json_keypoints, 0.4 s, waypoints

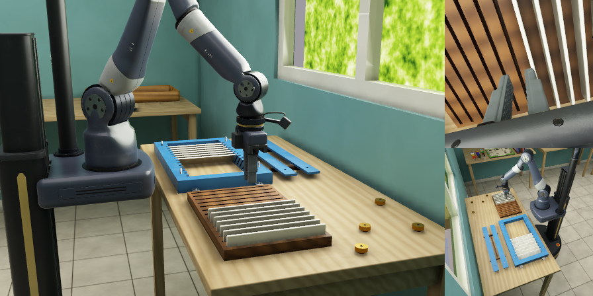R 382 -251 91, 0 0 -100, -1 -100 0, 18. Base. Camera 5 -1312 448, 27 93 -24, 96 -28 0
{"arm": {"points": [382.2, -250.8, 211.2, 382.4, -231.8, 91.2, 382.2, -269.8, 91.2]}, "base": [0.0, 0.0, 0.000]}

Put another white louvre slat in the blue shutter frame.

{"arm": {"points": [382.9, -269.2, 154.6, 383.2, -250.1, 34.6, 382.9, -288.1, 34.6]}, "base": [0.2, 0.0, 0.000]}
